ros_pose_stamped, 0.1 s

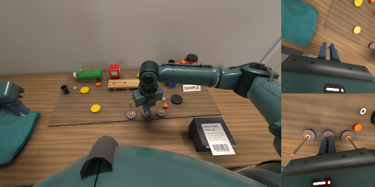R 415 -121 55, 2 0 -100, 11 -99 0, 5. L 406 289 195, 21 0 -98, 0 -100 0, 13. Base. Head -14 49. Camera 105 -18 529, 64 -15 -75, -23 -97 0
right_pose: {position: {x: 0.4148, y: -0.1206, z: 0.0547}, orientation: {x: 0.998, y: 0.055, z: 0.008, w: 0.001}}
right_gripper: {position: 0.0050}
left_pose: {position: {x: 0.4059, y: 0.2888, z: 0.1949}, orientation: {x: 0.994, y: 0.001, z: 0.107, w: 0.002}}
left_gripper: {position: 0.0128}
base: {forward: 0.0000, left: 0.0000, turn_left: 0.000}
head: {pan: -0.237, tilt: 0.850}

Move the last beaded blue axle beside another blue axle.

right_pose: {position: {x: 0.4138, y: -0.1204, z: 0.0497}, orientation: {x: 0.998, y: 0.055, z: 0.007, w: 0.001}}
right_gripper: {position: 0.0003}
left_gripper: {position: 0.0000}
